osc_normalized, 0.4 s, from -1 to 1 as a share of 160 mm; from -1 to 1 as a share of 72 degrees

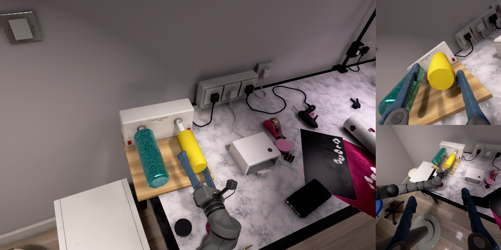R 419 -90 402, 45 56 -69, 78 -62 0, 124. L 776 177 103, 96 27 0, 19 -68 -71, 102. Camera 262 294 849, 67 -11 -74, -7 -99 8

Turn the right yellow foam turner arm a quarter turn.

[0.000, 0.000, 0.000, 0.000, 0.000, 0.000, -1.00, 0.000, 0.000, 0.000, 0.000, 0.000, 0.000, -0.01]
